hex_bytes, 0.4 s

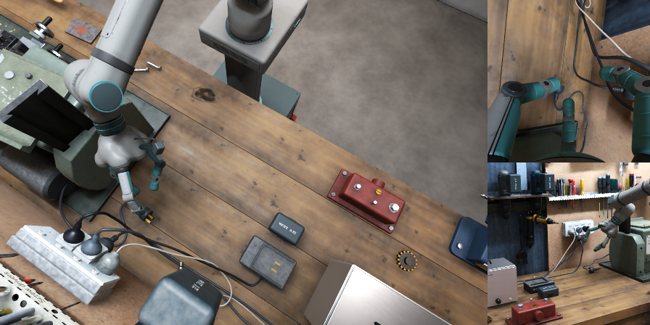R -253 687 120, 14 79 -60, -76 -30 -58, 59, tips 0 -26 179, 56 32 179, -23 13 179. Camera 867, 0 96 27, 100 0 0

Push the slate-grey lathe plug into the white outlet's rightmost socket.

73C81F90793360D528AE9800800800800800800800800800
